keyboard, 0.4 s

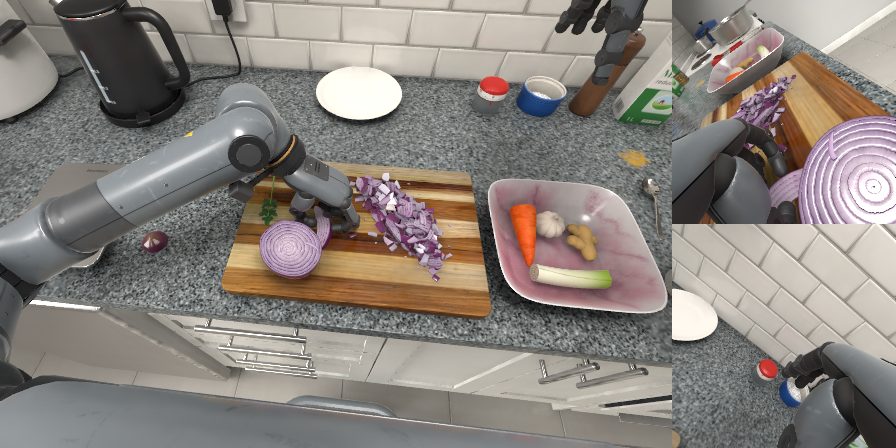R 316 223 416, 0 100 0, 11 0 99, 96, tips 17 -13 122, 29 106 124, 6 107 125, -18 107 121. L -19 470 305, -4 100 -8, -100 -4 4, 12, tips 17 -26 108, 26 -65 109, 6 -44 75, -13 -41 66. Camera 488, 0 84 55, 100 0 0

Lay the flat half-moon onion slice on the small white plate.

L> r1 s1 x12 thumb 1 -3 -2 index 0 3 -3 middle 0 0 -3 ring 0 0 -3
